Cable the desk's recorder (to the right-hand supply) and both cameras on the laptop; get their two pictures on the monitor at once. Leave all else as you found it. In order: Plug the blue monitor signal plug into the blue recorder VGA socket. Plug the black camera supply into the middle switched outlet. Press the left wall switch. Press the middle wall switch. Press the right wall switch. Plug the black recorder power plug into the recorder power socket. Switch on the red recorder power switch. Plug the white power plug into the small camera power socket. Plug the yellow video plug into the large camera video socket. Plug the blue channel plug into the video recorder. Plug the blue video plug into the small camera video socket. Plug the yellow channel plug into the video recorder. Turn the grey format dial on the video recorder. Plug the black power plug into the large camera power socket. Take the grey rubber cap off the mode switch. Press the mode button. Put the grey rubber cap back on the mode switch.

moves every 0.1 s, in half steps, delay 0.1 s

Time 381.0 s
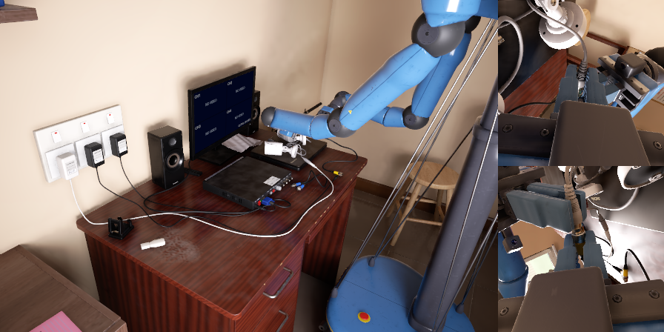C529 R571653598439546435531589533012e662622579 L566652608571545554533411531012e576606518

hold
R499500499 L494498503501498501510
R496500502
R499498501499500501500
L497496500
L486490489
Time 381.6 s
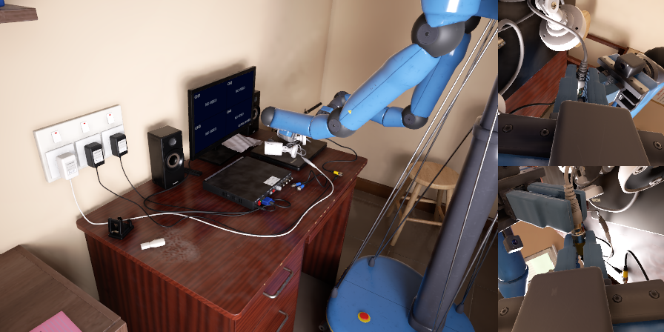C529 R570653598439545435531589533011e662622579 L565652608570545555533411531020e576606518

R500500500 L473482477
L468480467
R500500500503498497500 L469484463497498500526
R507508501514490494500 L476496455487484507500
R514514502525482491500 L483510448478470515500
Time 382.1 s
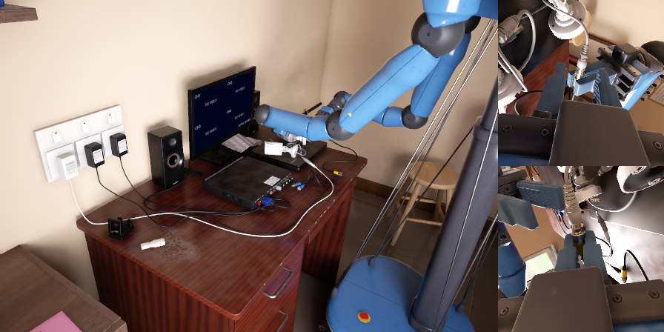C529 R570653598441547435531588535011e662622579 L557648600568547556533412534043e575607515

R517516502531476488500 L489514442474464519500
R518520504538472486500 L487518427469456523500
R523524505543468483500 L485524411464448526500
R523524508548466482500 L483524401458444524500
R523524511549466480500 L483524393454442520500
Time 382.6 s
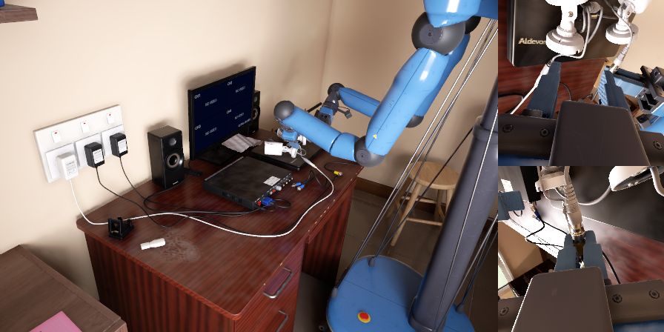C529 R576659599465575444527565571012e658621581 L553653579530576558527435571048e593620496

R524526512549464480500 L486524387449440513500
R526524513549464480500 L489524387445440506500
R524524515549464480500 L488524384443440501500
R522522515549464480500 L490522383446440501500
R519522512542470485500 L495514418463458501500
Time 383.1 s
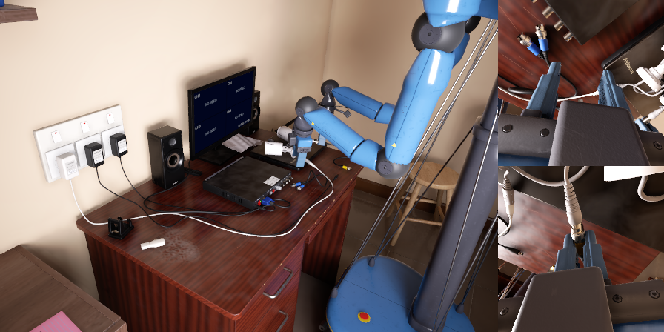C529 R582666603494598480505521598012e655621578 L550659548499598521480480596048e607623484

R513522510532478489500 L501506467483482500500
R509524505518486492500
R503528503507494498510
R501522501
R500508500500502500500 L500500500
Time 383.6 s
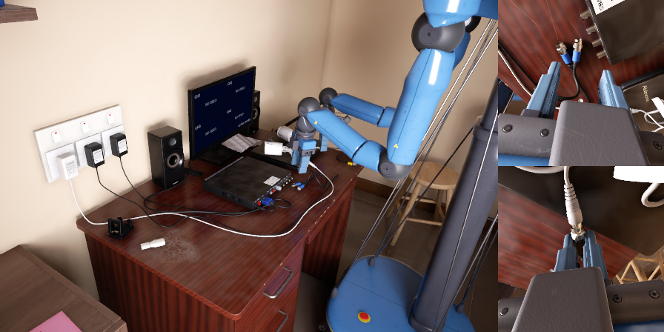C529 R585673605503600500490500600012e656622575 L549661540496600508467491594048e608623483

hold
hold
hold
hold
hold
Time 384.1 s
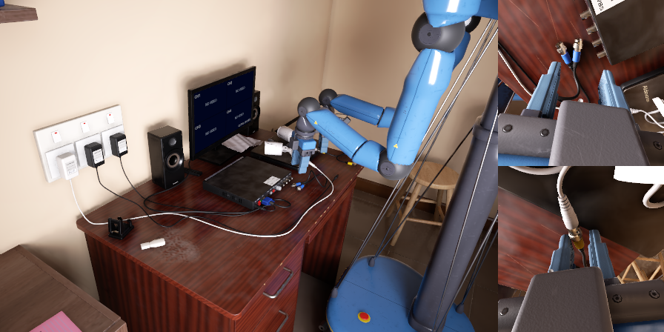C529 R585673605503600500491500600022e656622575 L549661540496600508467491594048e608623483

hold
R500482500
R500458500
R497446500
R497444500
